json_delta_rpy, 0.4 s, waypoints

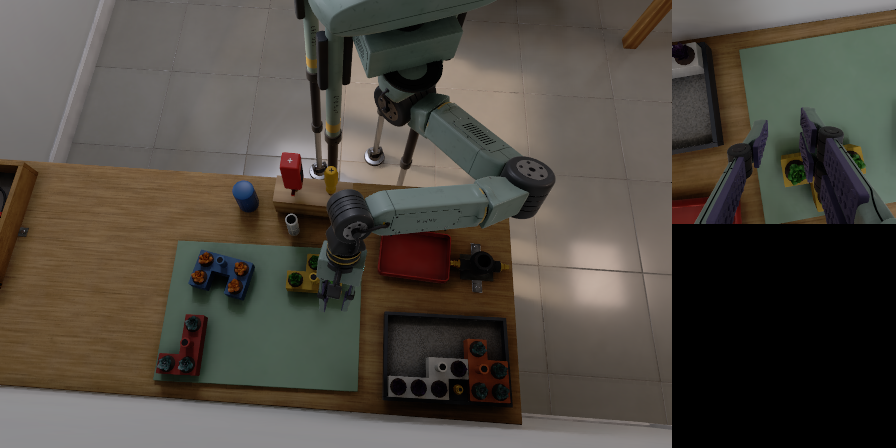R 641 -292 152, 37 -21 -91, -49 -87 0, 32. Base. Camera 805 -344 1085, -33 10 -94, 28 96 1

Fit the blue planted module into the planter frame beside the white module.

{"arm": {"position": {"x": -78.5, "y": -85.0, "z": 0.0}, "rotation": {"roll": -0.1, "pitch": 0.5, "yaw": -26.7}, "grip": 0.30}, "base": {"forward": -0.2, "left": 0.0, "turn_left": 0.0}}
